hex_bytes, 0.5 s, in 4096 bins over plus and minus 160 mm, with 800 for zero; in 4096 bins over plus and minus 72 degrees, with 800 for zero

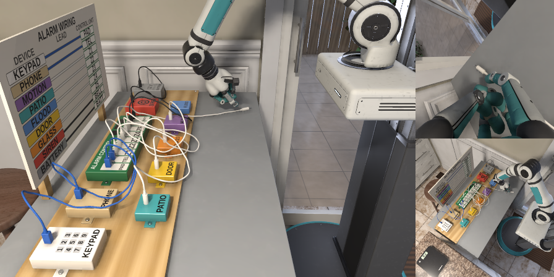R 91 487 1146, 55 79 27, -83 50 25, 22, tips 0 32 88, 14 -4 146, -6 -10 126, -9 11 147, 18 4 103. Base. Camera 1377, -1 49 87, 100 1 0

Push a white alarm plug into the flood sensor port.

7EE7F790281881B82FD50800800800800800800800800800800800800800800800800800800
